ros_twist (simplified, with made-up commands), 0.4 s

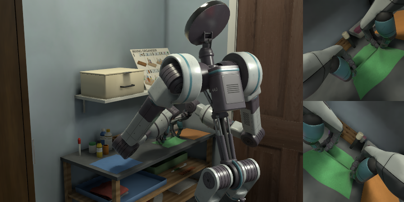R 657 -194 30, 0 -1 -100, 89 45 -1, 0, tips 22 50 151, 30 70 153, 6 70 153. L 605 -50 28, 0 0 -100, -100 -10 0, 0, tips 23 -52 151, 30 -71 153, 6 -69 153. Base. Camera -1296 1068 718, 86 -47 -19, -48 -88 0

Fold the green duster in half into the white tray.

right_twist: {linear: {x: 0.001, y: 0.000, z: 0.028}, angular: {x: 0.00, y: 0.00, z: 0.00}}
right_gripper: {position: 0.000}
right_thumb: {thumb_x: 0.000, thumb_y: 0.000, thumb_z: 0.000}
right_index: {index_x: 0.000, index_y: 0.000, index_z: 0.000}
right_middle: {middle_x: 0.000, middle_y: 0.000, middle_z: 0.000}
left_twist: {linear: {x: 0.000, y: 0.000, z: 0.029}, angular: {x: 0.00, y: 0.00, z: 0.00}}
left_gripper: {position: 0.000}
left_thumb: {thumb_x: 0.000, thumb_y: 0.000, thumb_z: 0.000}
left_index: {index_x: 0.000, index_y: 0.000, index_z: 0.000}
left_middle: {middle_x: 0.000, middle_y: 0.000, middle_z: 0.000}
cmd_vel: {linear: {x: 0.000, y: 0.000}, angular: {z: 0.000}}
